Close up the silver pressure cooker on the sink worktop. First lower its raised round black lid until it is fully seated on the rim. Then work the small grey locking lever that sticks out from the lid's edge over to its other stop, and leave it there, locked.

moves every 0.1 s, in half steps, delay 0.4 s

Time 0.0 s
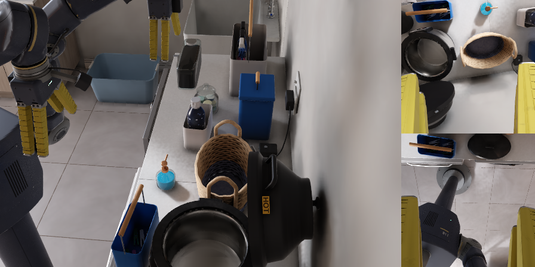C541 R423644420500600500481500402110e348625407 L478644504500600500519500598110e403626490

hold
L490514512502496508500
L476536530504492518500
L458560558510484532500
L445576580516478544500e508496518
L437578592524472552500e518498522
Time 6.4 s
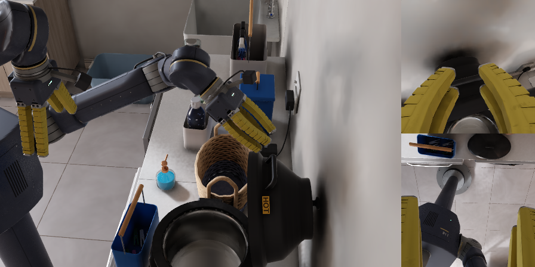C541 R423644420500600500481500402110e348625407 L539667433572559463466483408022e472678524

L510522492498500498500
L496516498
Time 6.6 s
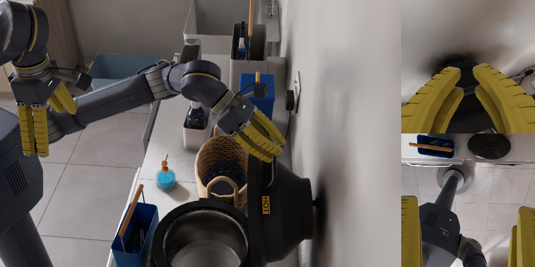C541 R423644420500600500481500402110e348625407 L545673430572558462466483408015e474682521

L486514502
L476508502502498500500
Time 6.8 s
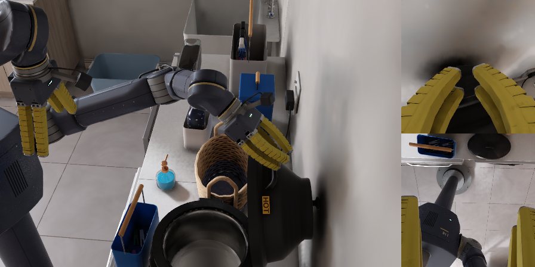C541 R423644420500600500481500402110e348625407 L548676428573557462465484408015e475686519

L464508504
L448510504502496504500
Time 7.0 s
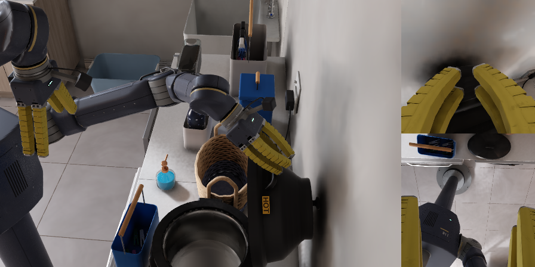C541 R423644420500600500481500402110e348625407 L549679427573556462465483408015e476687519

L436512506502496506500
L422516509502494506500e490474530
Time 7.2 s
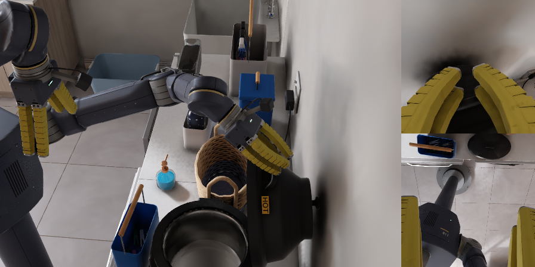C541 R423644420500600500481500402110e348625407 L547679427574556461464483408014e476688520

L412522511504494504500e486470532
L404528511504494504500
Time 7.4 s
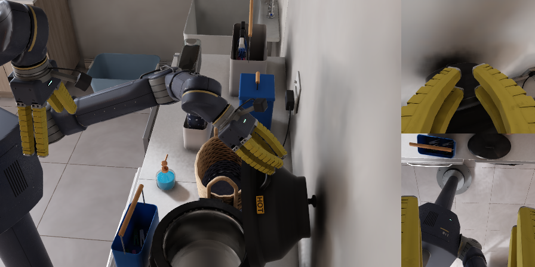C541 R423644420500600500481500402110e348625407 L543679428574556463465484408015e476687521

L400536513504492506500
L400542513504492506500
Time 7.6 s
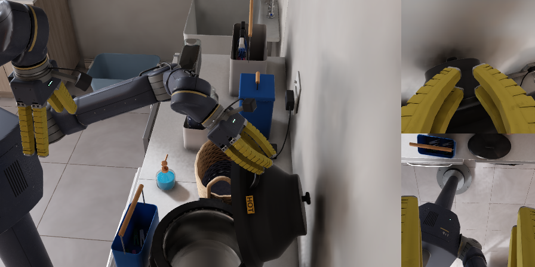C541 R423644420500600500481500402110e348625407 L536679429574557464466485407015e476686524

L404546511504494504500
L414548511504494502500e486472512
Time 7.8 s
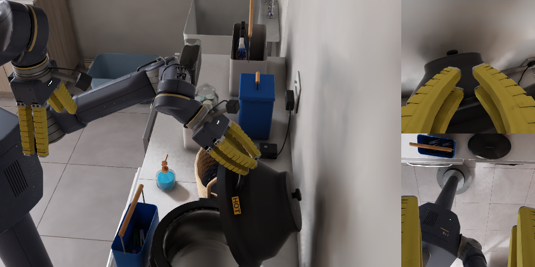C541 R423644420500600500481500402110e348625407 L527681430574558466468486406014e474682527

L448532508504496502500e488474508
L480514504e494488502
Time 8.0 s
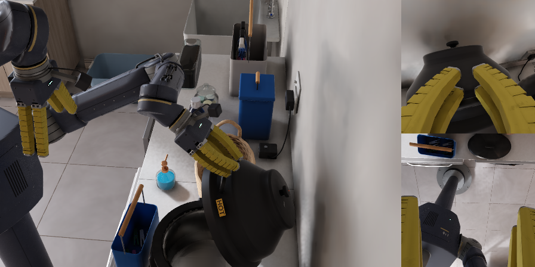C541 R423644420500600500481500402110e348625407 L517685431574560469471487405014e474681530

hold
hold
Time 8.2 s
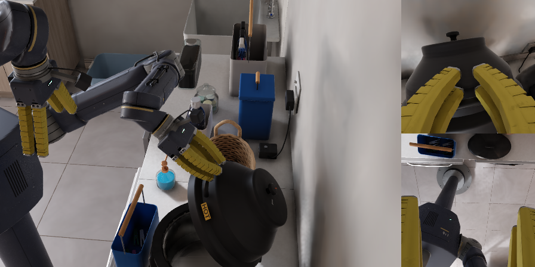C541 R423644420500600500481500402110e348625407 L507689432575560471473488405015e473679531

L500500500500500500500
hold
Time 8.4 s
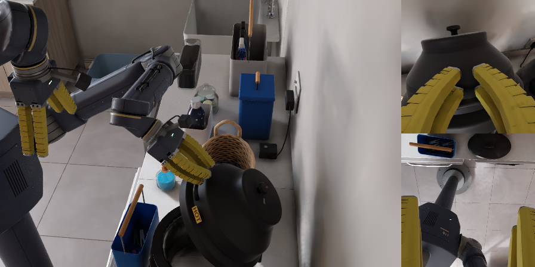C541 R423644420500600500481500402110e348625407 L503692433575560473474489404015e471676532

hold
hold
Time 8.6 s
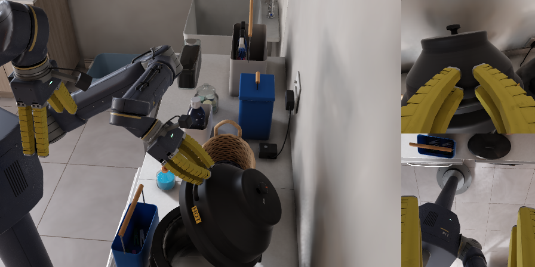C541 R423644420500600500481500402110e348625407 L502692433575561473474489404015e471676532

hold
L482514502502498500500
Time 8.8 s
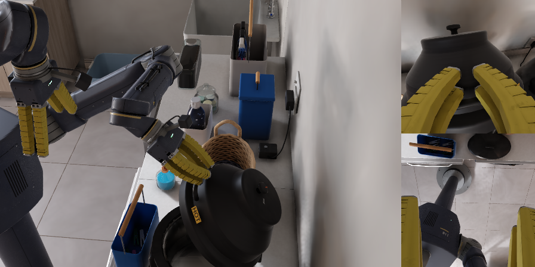C541 R423644420500600500481500402110e348625407 L502692433575561473474489404015e471676532

L462528506
L452536506502496502500
L454534506502496502504
L460530504e492484496
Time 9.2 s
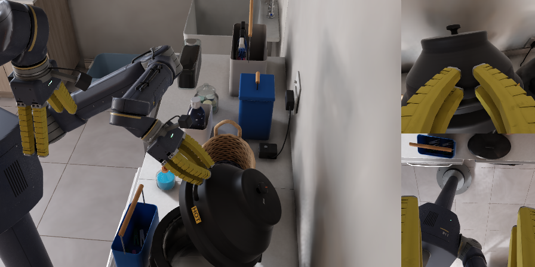C541 R423644420500600500481500402110e348625407 L502692433575561473474489404015e471676532

L466524504502498500500e488476498
L470506506e486474500
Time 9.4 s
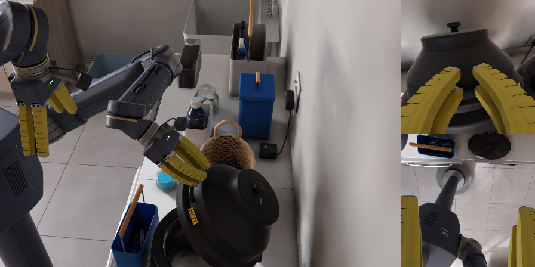C541 R423644420500600500481500402110e348625407 L499694434575561474475490404015e471675532

L472490508e488478500
L468486508
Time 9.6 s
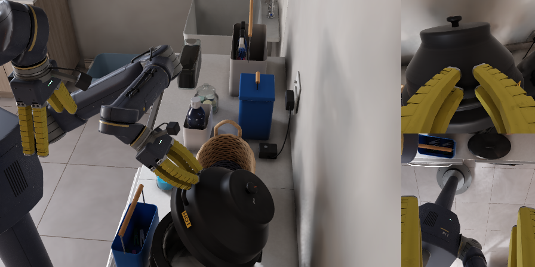C541 R423644420500600500481500402110e348625407 L494698434575561476476490403015e471675531

L466496508
L468516504
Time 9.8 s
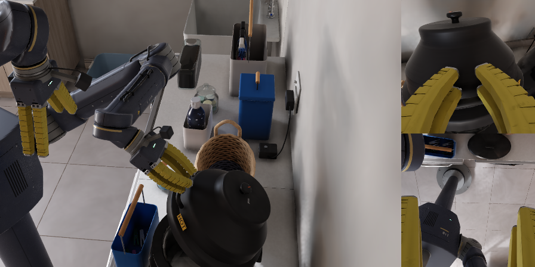C541 R423644420500600500481500402110e348625407 L491701435576561476477491403021e470673531

L474528502
L486524500
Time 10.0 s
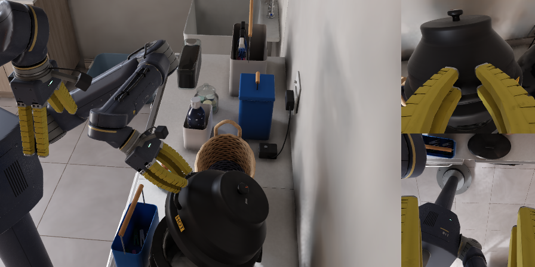C541 R423644420500600500481500402110e348625407 L488700436576561477477491403021e468670532

hold
hold
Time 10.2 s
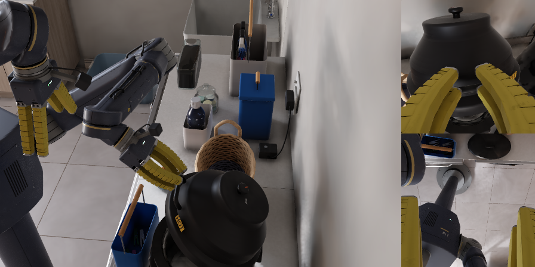C541 R423644420500600500481500402110e348625407 L484700437575561477477491403021e467669532

hold
L508508498502500500492
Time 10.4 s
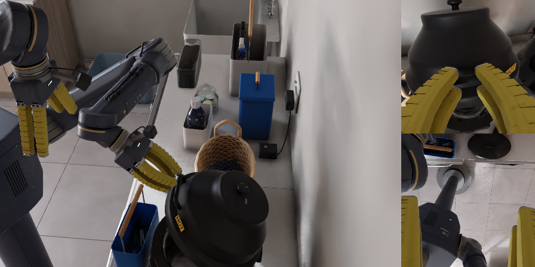C541 R423644420500600500481500402110e348625407 L481702437575561477477491403021e468669531

L516518496
L520522494
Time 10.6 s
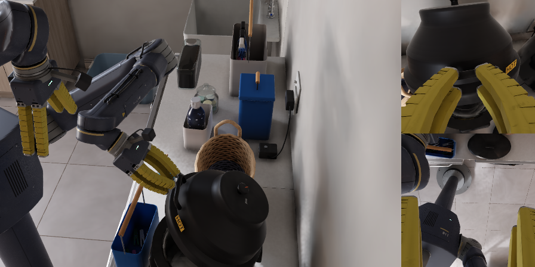C541 R423644420500600500481500402110e348625407 L481704437575561477477491403021e468670531

L516522496
L498524498
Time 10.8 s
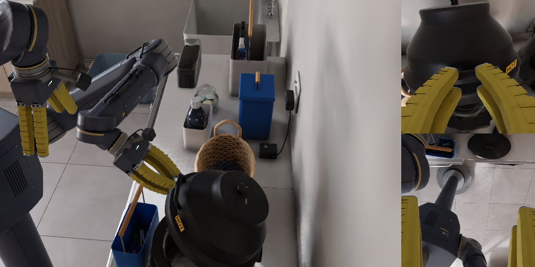C541 R423644420500600500481500402110e348625407 L481704437575561477477491403021e468670531

L480532502
L464548502500500498500e498496488
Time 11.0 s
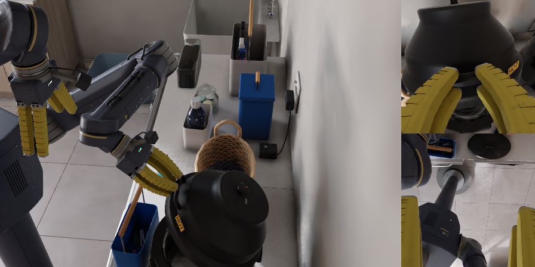C541 R423644420500600500481500402110e348625407 L483706436575562477477492403021e468671530

L456562504498500496500e496492482
L452572504e494488474
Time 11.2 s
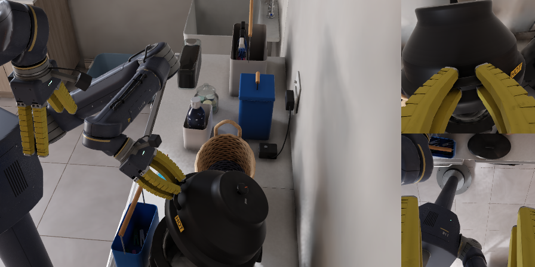C541 R423644420500600500481500402110e348625407 L484708436576561477477492403020e469672530

L454576504500502498500e496490466
L458574504500500498500e496494460
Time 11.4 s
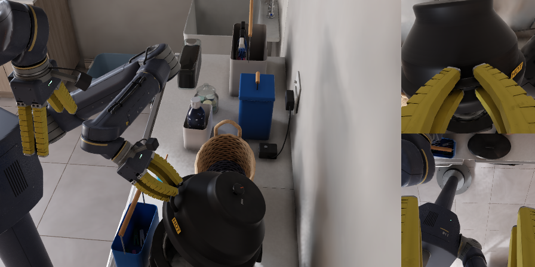C541 R423644420500600500481500402110e348625407 L481711436576561477477492403015e470673530

L464570504500500498500e496494458
L472564504500500498500e496498460
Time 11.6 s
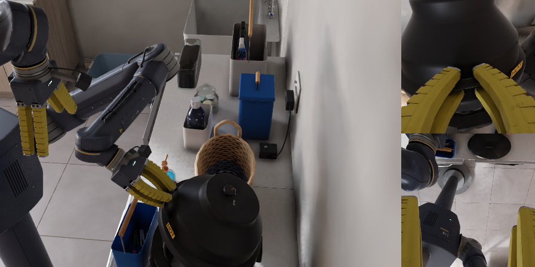C541 R423644420500600500481500402110e348625407 L476719437577560477477492403015e469672528

L480554502500500498500e496496462
L486546502e494494466
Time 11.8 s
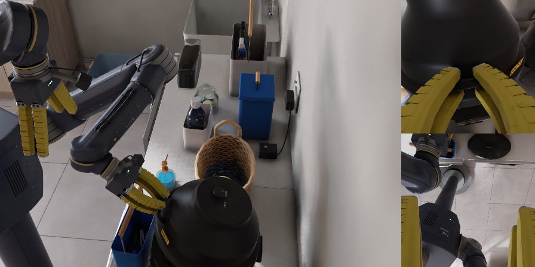C541 R423644420500600500481500402110e348625407 L472727437577559476476492403015e469671524

L490536502500500500503e496498474
L492526502
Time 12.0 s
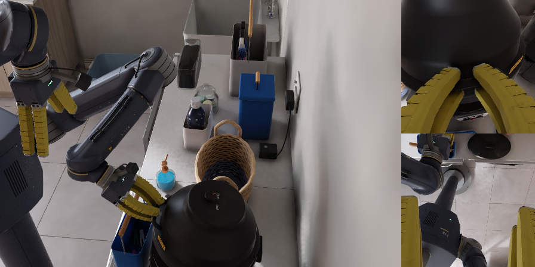C541 R423644420500600500481500402110e348625407 L468734438578558476476492403015e468670520

L494520500500500500500
L496516500
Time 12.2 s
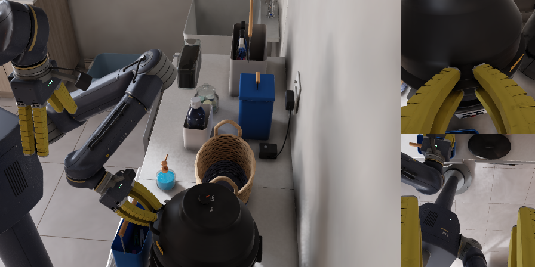C541 R423644420500600500481500402110e348625407 L466739438579557476476492403015e468670515

L496514500
L498510500
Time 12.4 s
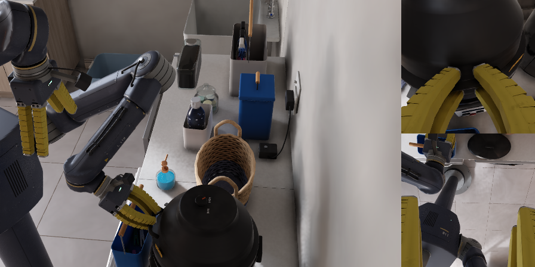C541 R423644420500600500481500402110e348625407 L465743438579557476476492403015e467670512

L498508500
L498506500500500498500
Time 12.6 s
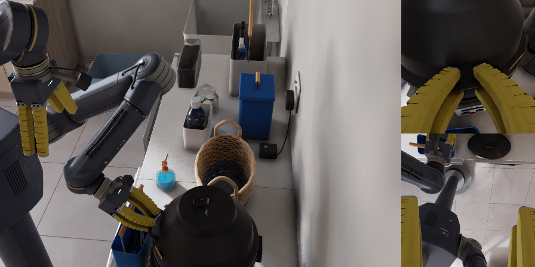C541 R423644420500600500481500402110e348625407 L465745438579557476476492403020e467670511

L498506500
L496506500
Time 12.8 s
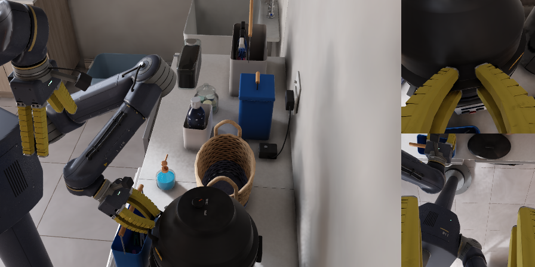C541 R423644420500600500481500402110e348625407 L464746438579557476477492403021e467671510

L496506502
L496506502
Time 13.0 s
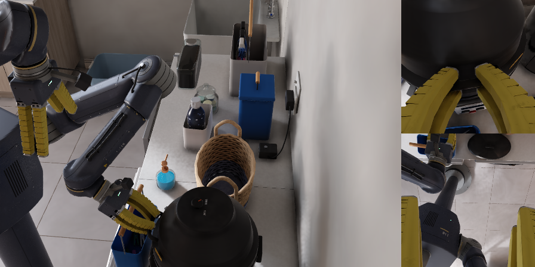C541 R423644420500600500481500402110e348625407 L464747438579557476477492403021e468672509

hold
hold
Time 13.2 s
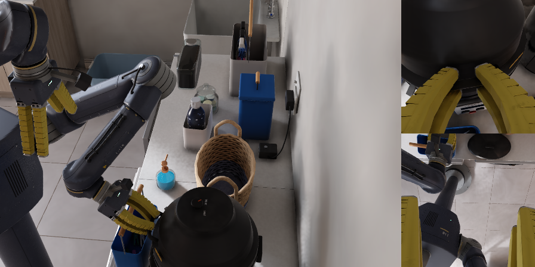C541 R423644420500600500481500402110e348625407 L464748438579556476476492403021e467672508

L490500504502502504505
L484494506502502508510
L476488510504502512500
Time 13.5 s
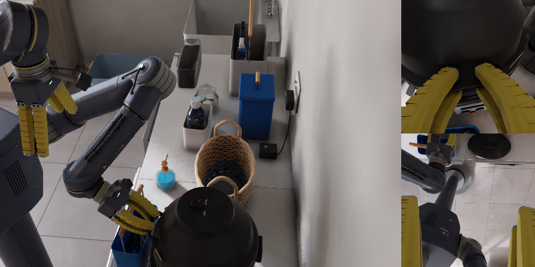C541 R423644420500600500481500402110e348625407 L464748438580556476476492403021e467672508

L470486514506504516500
L470488524508510522500
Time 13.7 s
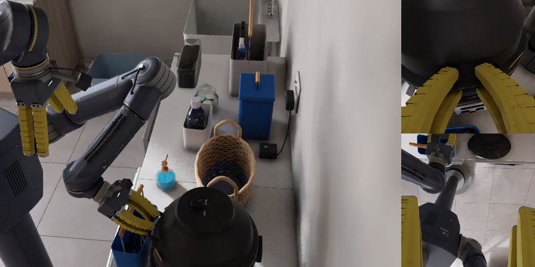C541 R423644420500600500481500402110e348625407 L464748438580556476476492403021e467672508

L474488536510514528500
L484490544512520528500
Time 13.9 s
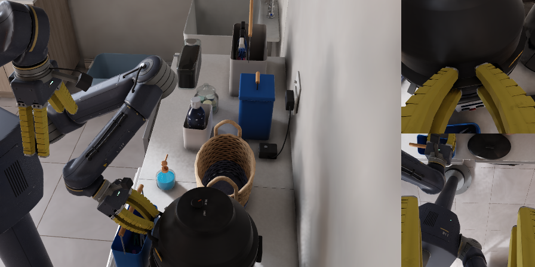C541 R423644420500600500481500402110e348625407 L463747439577559476476492403021e468672509

L492494550514524526500
L500500554514526522500
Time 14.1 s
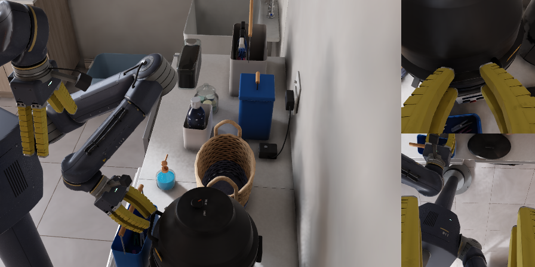C541 R423644420500600500481500402110e348625407 L460745440573564476475493403032e468672512

L506502556514528520500
L512506556514530518500
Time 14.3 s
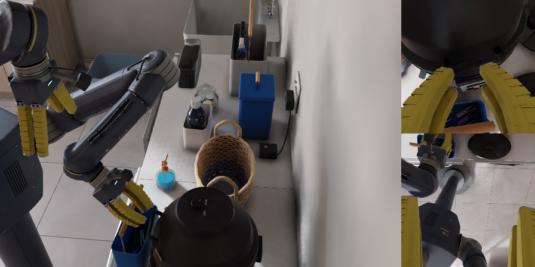C541 R423644420500600500481500402110e348625407 L457744445565572475470494405033e470673520

L516510558512530518500
L520514558512530516500e485538604
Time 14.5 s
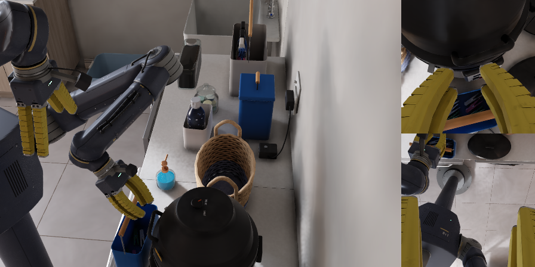C541 R423644420500600500481500402110e348625407 L457744450556578474462497408033e471676532

L524516554512530514500
L524518540510526510500
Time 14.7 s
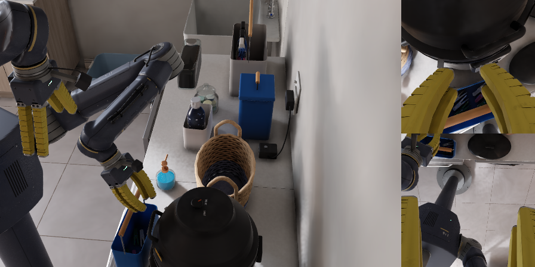C541 R423644420500600500481500402110e348625407 L458744456548583472452498412033e472680543

L522518524508518508500
L516512512
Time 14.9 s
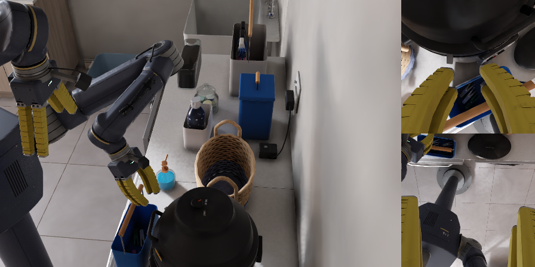C541 R423644420500600500481500402110e348625407 L460745462540587472443499418033e471684555

L506504504502502500500
hold
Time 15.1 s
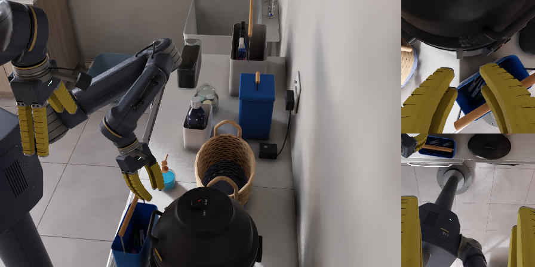C541 R423644420500600500481500402110e348625407 L462747467533590471434500425033e469688565

hold
L504518492498500500500
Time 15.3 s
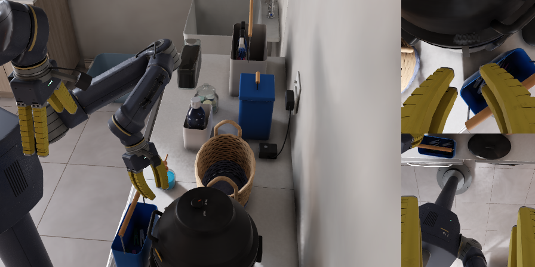C541 R423644420500600500481500402110e348625407 L465749469529592472430500429033e469691569

L508536486
L512546484
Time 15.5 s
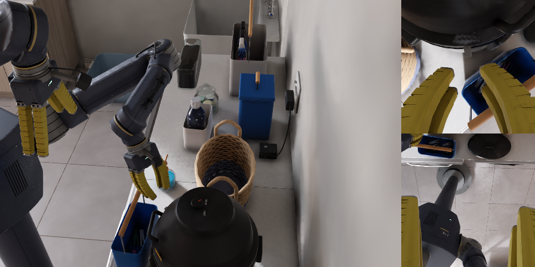C541 R423644420500600500481500402110e348625407 L465749470529592472430500429033e468692570

L514546484
L514542486
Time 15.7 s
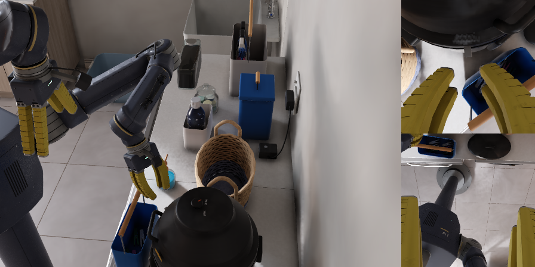C541 R423644420500600500481500402110e348625407 L465749469529591472430500429033e469692570

L512536490
L508524494
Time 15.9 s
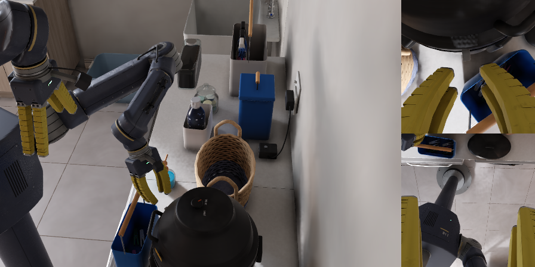C541 R423644420500600500481500402110e348625407 L466754468529591471430500429033e470694569

L504514496
L502508498
